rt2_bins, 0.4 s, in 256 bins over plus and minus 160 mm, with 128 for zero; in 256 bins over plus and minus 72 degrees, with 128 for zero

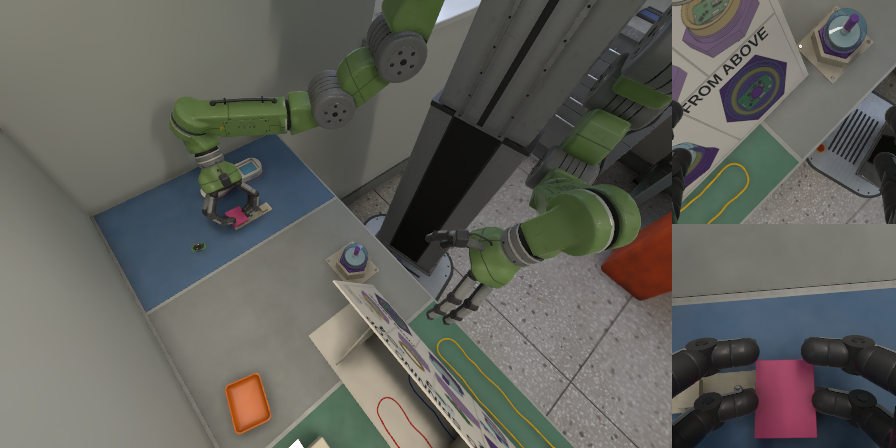R 456 -344 832, 18 59 -79, 96 -29 0, 23, tips 18 -21 129, 18 18 128, -18 25 130, -18 -25 130. L 370 111 1007, 19 -36 -91, -87 -50 1, 126, tips 18 74 147, 18 -74 147, -18 -74 147, -18 74 147. Base. Camera 701 59 1553, -46 -25 -85, -60 79 9

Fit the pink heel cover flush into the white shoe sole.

0 129 127 152 128 128 128 209 128 128 128 128 128 128 128 128 128 128 128 128 128 128 128 128 128 128 0 128 128 128 128 128 128 128 128 128 128 128 128 128 128 128
